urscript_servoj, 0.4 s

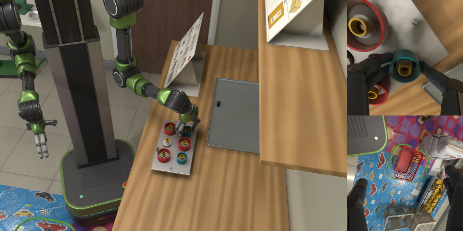R joints 0 -46 126 0 -101 0, 174 -221 784, 34 0 -94, 94 0 34, 126, tips 0 -75 146, 12 74 147, -12 74 147. L joints 24 -9 117 -40 -98 -108, 342 420 873, 1 0 -100, -27 96 0, 40, tips 0 29 144, 12 -28 145, -12 -27 146. Torso joints 658. Base. Camera 1271 19 2012, -66 23 -72, 31 95 3
servoj([0.0010, -0.7954, 2.1976, -0.0007, -1.7564, -0.0011]) # right
rq_move(0) # right
set_thumb([0.000, -0.075, 0.146]) # right
set_index([0.012, 0.074, 0.147]) # right
set_middle([-0.012, 0.074, 0.147]) # right
servoj([0.4273, -0.1611, 2.0456, -0.6985, -1.7123, -1.8912]) # left
rq_move(175) # left
set_thumb([0.000, 0.029, 0.144]) # left
set_index([0.012, -0.028, 0.145]) # left
set_middle([-0.012, -0.027, 0.146]) # left
set_torso([0.658])
set_base([0.000, 0.000, 0.0000])

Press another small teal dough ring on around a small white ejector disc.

servoj([-0.0001, -0.7981, 2.1998, -0.0004, -1.7553, 0.0001]) # right
servoj([0.4244, -0.1583, 2.0693, -0.7053, -1.7360, -1.9076]) # left
rq_move(150) # left
set_thumb([0.000, 0.036, 0.145]) # left
set_index([0.012, -0.034, 0.146]) # left
set_middle([-0.012, -0.035, 0.147]) # left
set_base([0.000, 0.000, 0.0001])
